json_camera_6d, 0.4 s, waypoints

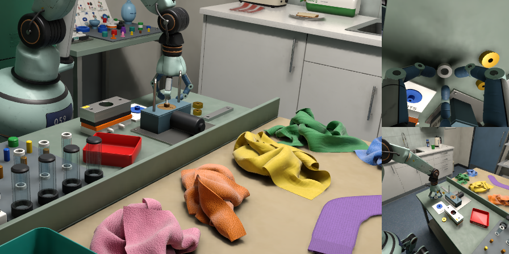R -65 -79 1720, -6 93 36, 81 25 -53, 40, tips 0 -29 132, 24 14 132, -24 14 132. Base. Camera 570, 6 -93 -36
{"arm": {"position": [-0.065, -0.079, 1.720], "rotation": [0.582, -0.258, 0.771, 0.811, 0.252, -0.528], "gripper": 0.040, "thumb": [0.000, -0.029, 0.132], "index": [0.024, 0.014, 0.132], "middle": [-0.024, 0.014, 0.132]}, "base": [0.000, 0.000, 0.000]}

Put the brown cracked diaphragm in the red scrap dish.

{"arm": {"position": [-0.060, -0.171, 1.596], "rotation": [0.582, -0.258, 0.771, 0.811, 0.252, -0.528], "gripper": 0.026, "thumb": [0.000, -0.022, 0.133], "index": [0.017, 0.010, 0.132], "middle": [-0.017, 0.010, 0.132]}, "base": [0.000, 0.000, 0.000]}
